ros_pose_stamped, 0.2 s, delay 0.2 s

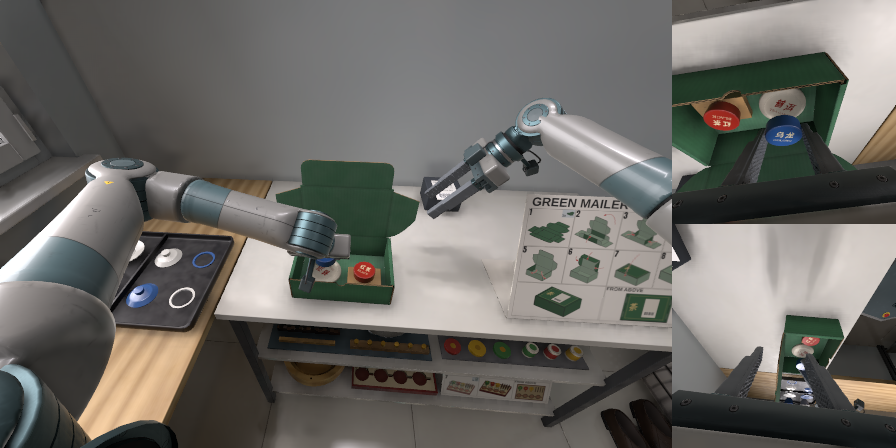R 734 1 214, -11 59 -80, -98 -19 0, 69. L 595 231 83, 55 16 -82, -27 96 0, 56. Base. Head 20 41. Camera 136 30 629, 70 26 -66, 35 -94 0
right_pose: {position: {x: 0.7339, y: 0.0013, z: 0.2143}, orientation: {x: -0.730, y: 0.605, z: 0.244, w: 0.202}}
right_gripper: {position: 0.0693}
left_pose: {position: {x: 0.5951, y: 0.2311, z: 0.0829}, orientation: {x: -0.130, y: 0.945, z: 0.043, w: 0.298}}
left_gripper: {position: 0.0560}
base: {forward: 0.0000, left: 0.0000, turn_left: 0.000}
head: {pan: 0.356, tilt: 0.717}

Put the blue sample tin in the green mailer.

right_pose: {position: {x: 0.7335, y: 0.0015, z: 0.2148}, orientation: {x: -0.730, y: 0.605, z: 0.244, w: 0.202}}
left_pose: {position: {x: 0.5958, y: 0.2331, z: 0.0379}, orientation: {x: -0.129, y: 0.945, z: 0.041, w: 0.299}}
left_gripper: {position: 0.0467}
